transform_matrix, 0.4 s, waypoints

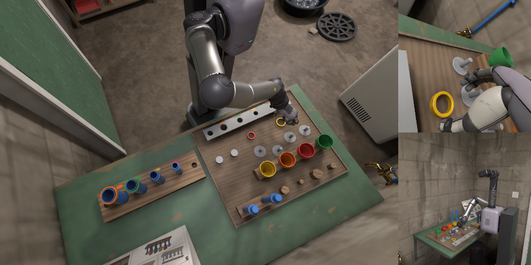R 410 47 59, 0 0 -100, 86 51 0, 59, tips 13 3 104, 20 75 106, 5 75 105, -8 34 55. Base. Camera 570 -426 869, -33 15 -93, 49 87 -3
matrix: -0.514 0.858 0.003 0.410 0.858 0.514 -0.002 0.047 -0.003 0.001 -1.000 0.059; gripper: 0.059; thumb: 0.013 0.003 0.104; index: 0.020 0.075 0.106; middle: 0.005 0.075 0.105; ring: -0.008 0.034 0.055
base: 0.000 0.000 0.000

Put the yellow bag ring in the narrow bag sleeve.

matrix: -0.515 0.857 -0.007 0.411 0.857 0.515 -0.002 0.048 0.002 -0.007 -1.000 0.027; gripper: 0.053; thumb: 0.013 0.005 0.104; index: 0.020 0.073 0.106; middle: 0.005 0.073 0.105; ring: -0.008 0.034 0.054
